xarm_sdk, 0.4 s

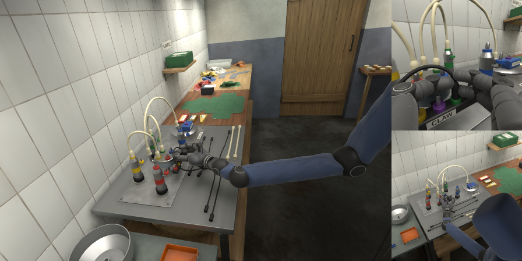R 894 -650 110, 61 -79 -3, -79 -61 -11, 2, tips 0 -16 158, 15 3 159, -15 13 160. Base. Camera 883 289 701, -8 -88 -47, -98 15 -12
arm.set_servo_cartesian([894.4, -649.6, 109.6, -106.7, -83.7, -125.7])
arm.set_gripper_position(10)
arm.move_thumb(0.0, -16.4, 158.1)
arm.move_index(15.2, 3.0, 159.1)
arm.move_middle(-15.2, 12.8, 159.5)
base.move(0.0, 0.0, 0.0)

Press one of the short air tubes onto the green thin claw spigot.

arm.set_servo_cartesian([895.5, -650.9, 113.8, -103.8, -83.6, -128.5])
arm.set_gripper_position(0)
arm.move_thumb(0.0, 4.5, 144.8)
arm.move_index(15.2, -11.9, 148.9)
arm.move_middle(-15.2, -5.2, 150.1)
